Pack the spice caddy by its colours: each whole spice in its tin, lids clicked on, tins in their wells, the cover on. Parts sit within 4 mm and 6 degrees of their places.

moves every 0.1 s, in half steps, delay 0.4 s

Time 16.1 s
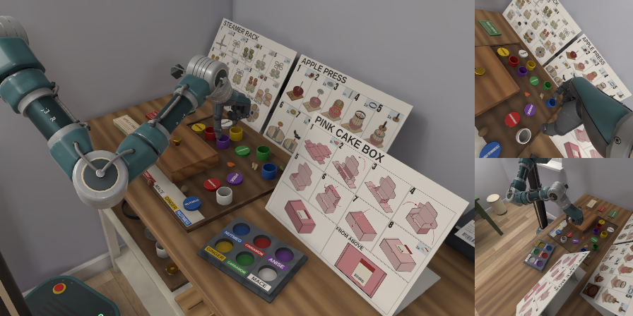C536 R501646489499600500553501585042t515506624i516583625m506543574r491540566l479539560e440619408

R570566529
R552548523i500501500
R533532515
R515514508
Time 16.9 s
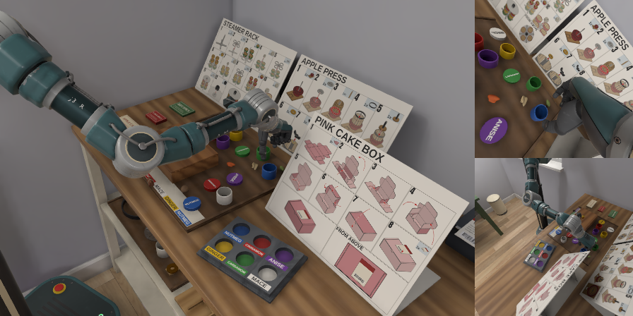C536 R527670500499600500553500585035t515512624i515581625m506543574r491540566l479540560e449621430

hold
R496496498
hold
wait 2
R496516498
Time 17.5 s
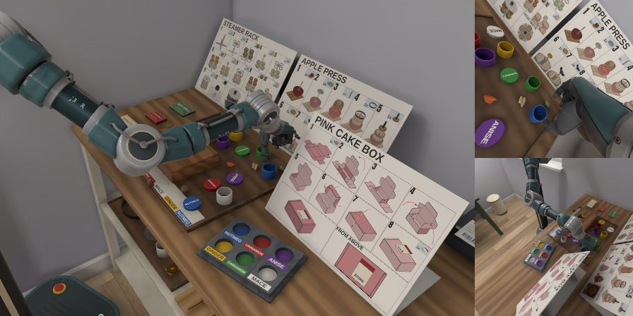C536 R528671500500600500553500585035t515512624i515581625m506543574r491540566l479540560e450621431

R494534495
R492554495
R493560493
R494554495
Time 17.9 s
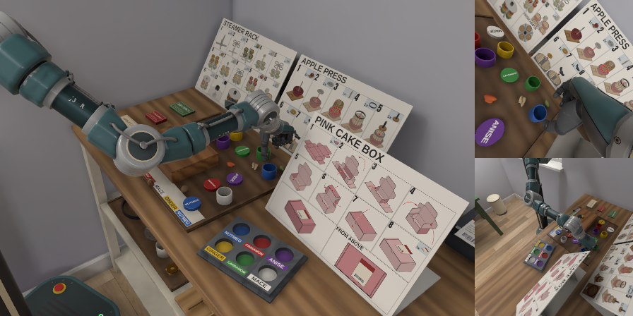C536 R528671500500600500553500585035t515512624i515581625m506543574r491540566l479540560e449622431

R496538498
R496518500
hold
hold
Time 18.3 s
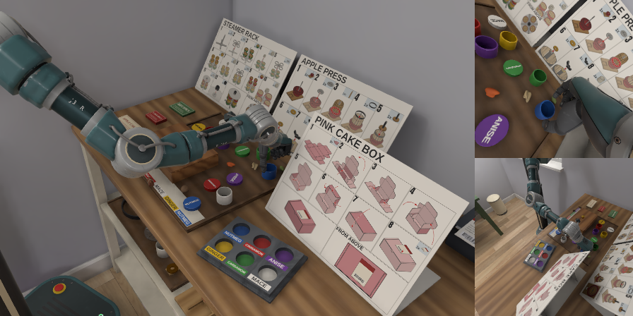C536 R527682499500600500553500585035t515512624i515581625m506543574r491540566l479540560e448624433

hold
hold
Rt500505500i500495500
hold
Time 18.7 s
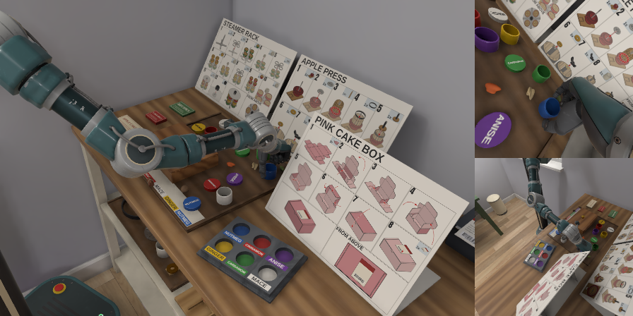C536 R527686499500600500553500585035t515512624i515581625m506543574r491540566l479540560e447626435

Rt500505500i500495500
Rt500504500i500495500
Rt500504500i500495500
Rt500504500i500495500
Rt500502500i500498500
Rt500506499i501493499m500500498r499500498l500500498
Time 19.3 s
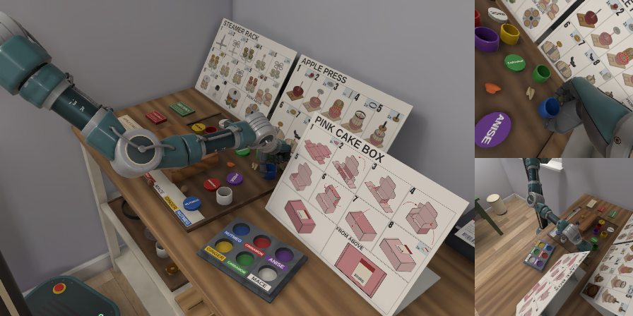C536 R527686499500600500553500585027t515517624i515576625m506543574r491540566l479540560e447626435

Rt500511498i501489498m500500497r500500497
Rm500500497r500500497l501500497
R494498495t500513498i501487498m500500497r500500497
R487498487t501512498m500500497r500500497l501500498
R480496474m500500497r500500497l500500498
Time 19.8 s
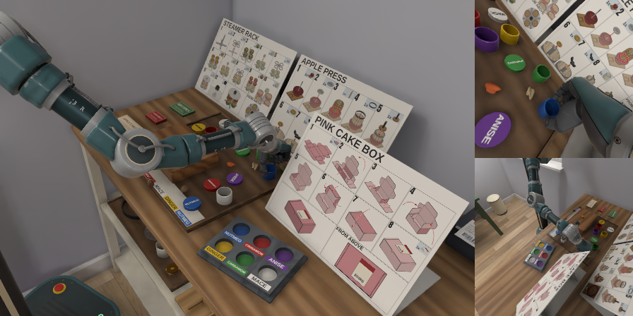C536 R527686499500600500553500585024t515519625i515573625m506543573r490540565l479540559e447626435

R473496465m500500497r500500497l500500498
R473498465
R475498471m500500497r500501497l500501498
R482498480
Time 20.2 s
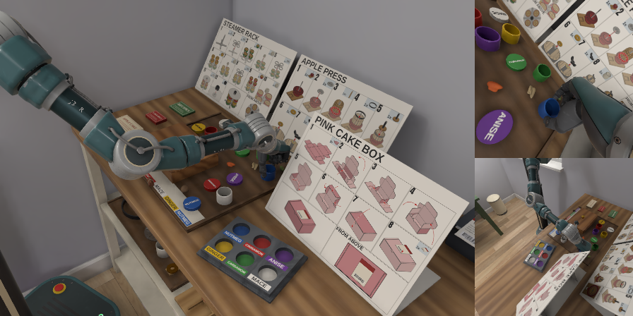C536 R526686497500600500553500585024t515519624i515573626m506543568r490540561l479540555e446626431

hold
Rm500501498r499501499l500501498
hold
hold
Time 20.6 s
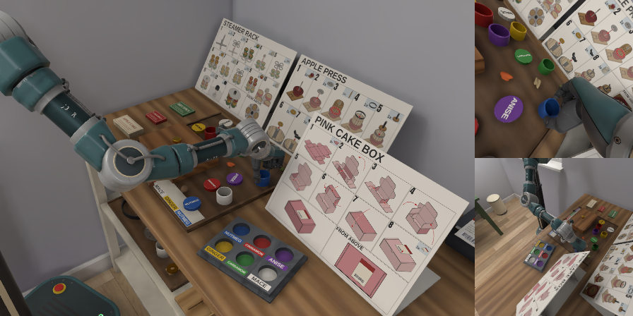C536 R521685491500600500553500585024t515519624i515573626m506543565r491541558l479541553e443626423

Rt501509498i501491498r500501499
Rt500503500i500497500r501500500
Rt500499500i500501500r500499500l500500501
Rt500499500i500501500
Rt500498500i500502500
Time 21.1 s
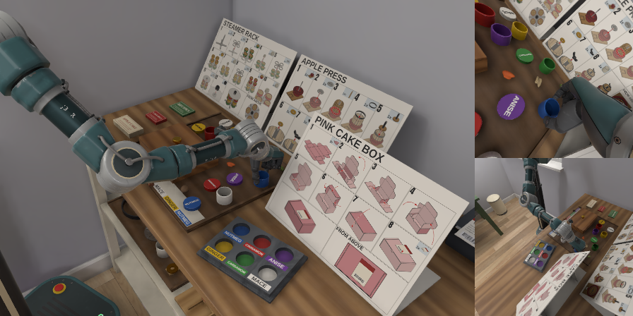C536 R521686491500600500553500585024t515519624i515573626m506544563r490542556l478542551e442626423

Rt500498500i500502500
Rt500495500i500506500m500499502r500500501l501499501
Rt500495500i500507500m500499506r500500504l500500501
Rt500497500i500505500r500499503l501498503
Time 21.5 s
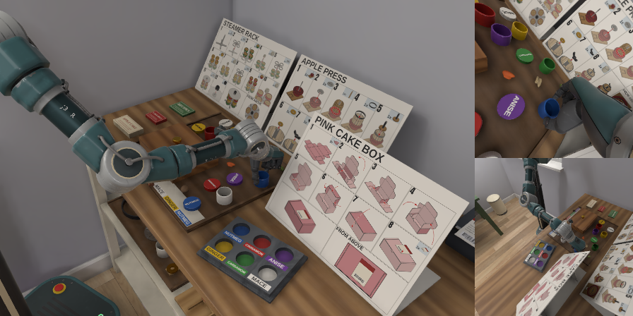C536 R521685490500600500553500585027t515517624i514574626m506544563r490541557l478542552e442626423

Rm500500506r500500506l501498506
Rm500500505
Rm500500504r500500504
Rm500500503r500500502l500500502
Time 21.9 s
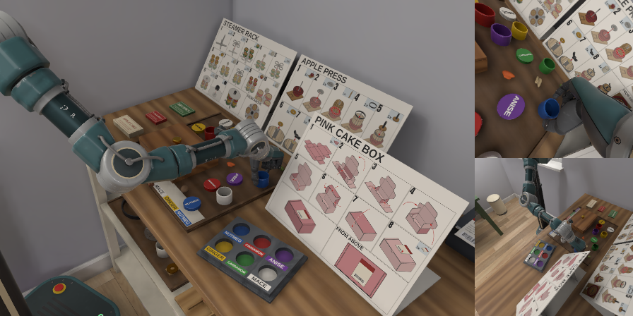C536 R521685491500600500553500585035t515512625i514581626m506543568r490540560l478541553e442626423

Ri500499500r500500502
R496494498r500500501
R496480498
R498462500
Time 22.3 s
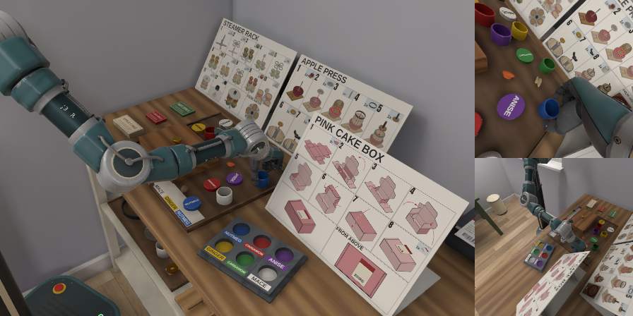C536 R521685491500600500553500585035t515512625i514582626m506543574r490540565l479539559e442626423

R498434500
R496416500
R496420500
R496444500
R496472500
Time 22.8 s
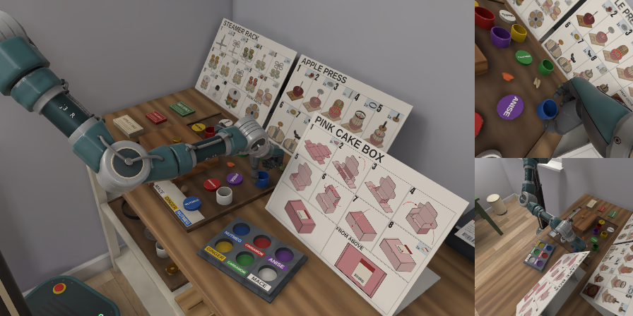C536 R521681490500600500553500585035t515512625i514581626m506543574r490540566l479539560e443624421

hold
hold
hold
Rt500499500i500502500
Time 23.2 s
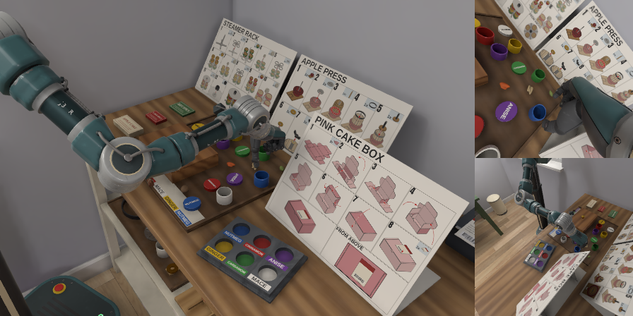C536 R521668490500600500553500585035t515512625i514581626m506543574r490540566l479539560e445621418

Rt500494501i500508501
Rt500486501i500516500
Rt500480499i501520498
Rt500483497i501515497
hold
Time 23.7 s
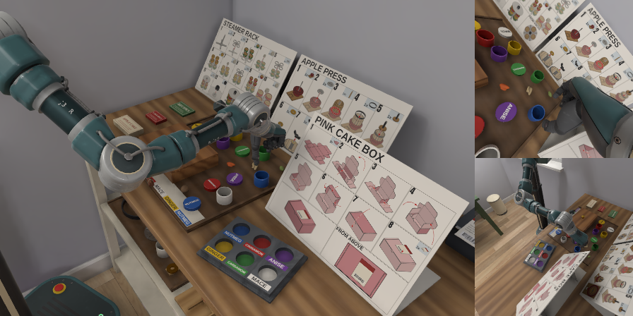C536 R521667490500600500553500585039t515510625i514584626m506543574r490540566l479539560e445620418

hold
Rt500498500i500503499
hold
hold
